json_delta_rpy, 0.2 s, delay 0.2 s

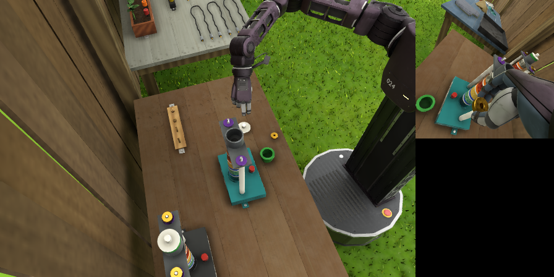R 531 -204 293, 0 0 -100, 47 88 0, 23, tips 13 20 105, 20 55 105, 6 56 105, -9 36 47, -18 35 43. Base. Camera 826 369 1099, -13 -54 -83, -91 39 -10

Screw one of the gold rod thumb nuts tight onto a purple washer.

{"arm": {"position": {"x": 28.6, "y": 5.4, "z": 5.1}, "rotation": {"roll": 0.2, "pitch": 0.3, "yaw": 2.8}, "grip": 0.10}}
